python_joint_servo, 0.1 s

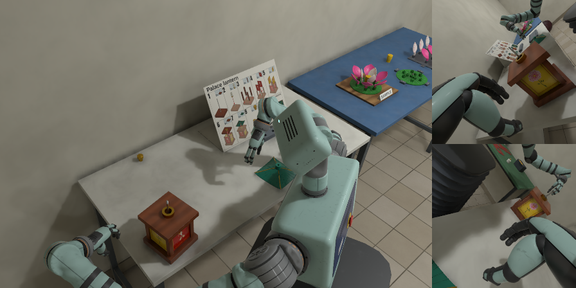R joints 7 58 19 125 140 -119 -8, 335 -319 133, 1 1 -100, 13 99 1, 52, tips 12 7 105, 18 72 106, 3 72 105. L joints 51 46 0 71 144 -125 -22, 543 282 179, 2 -34 -94, -6 94 -34, 40, tips 13 -13 104, 18 -65 105, 4 -66 105. Torso joints 218. Base. Camera -27 749 1167, 34 -68 -66, -89 -46 2
right.servo_j([0.122, 1.010, 0.334, 2.175, 2.447, -2.069, -0.140])
right.gripper.move(0.052)
right.move_thumb(0.012, 0.007, 0.105)
right.move_index(0.018, 0.072, 0.106)
right.move_middle(0.003, 0.072, 0.105)
left.servo_j([0.887, 0.803, -0.003, 1.242, 2.520, -2.182, -0.378])
left.gripper.move(0.040)
left.move_thumb(0.013, -0.013, 0.104)
left.move_index(0.018, -0.065, 0.105)
left.move_middle(0.004, -0.066, 0.105)
torso.move(0.218)
base.move(0.000, 0.000, 0.000)

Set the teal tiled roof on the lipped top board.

right.servo_j([-0.108, 0.994, 0.526, 2.168, 2.535, -2.145, -0.253])
right.gripper.move(0.053)
left.servo_j([0.887, 0.802, -0.004, 1.239, 2.517, -2.182, -0.381])
left.move_index(0.018, -0.066, 0.105)
left.move_middle(0.004, -0.065, 0.105)
